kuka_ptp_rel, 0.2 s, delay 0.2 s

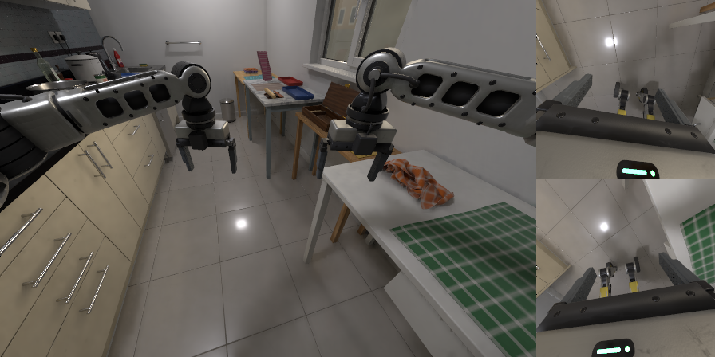R joints 100 35 -88 91 -82 98 -123, 473 -149 348, 0 0 -100, 0 -100 0, 110. L joints 95 37 -86 83 93 -97 47, 510 189 324, 0 0 -100, 0 -100 0, 110. Torso joints 376. Base. Head 4 39. Camera 126 6 603, 78 6 -63, 8 -100 0

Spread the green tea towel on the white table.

R: PTP_REL {A1 0.07, A2 0.04, A3 0.03, A4 0.22, A5 0.03, A6 0.03, A7 0.19}
L: PTP_REL {A1 0.04, A2 0.18, A3 0.04, A4 0.29, A5 0.02, A6 0.00, A7 0.11}
SET_base({forward 47.9, left 0.8, turn_left 0.94})
